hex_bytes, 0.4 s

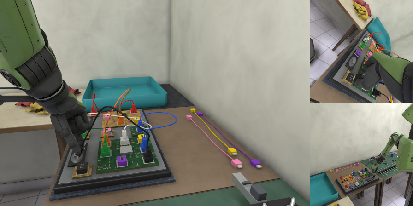R -185 253 434, 31 94 -12, -11 16 98, 7, tips 16 31 124, 15 62 125, 6 45 62, -10 43 56. Base. Camera 359, 0 32 95, 100 1 0

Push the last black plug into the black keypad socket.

7DD82E8756E09137C3FFF800800800800800800800800800800800800800800800
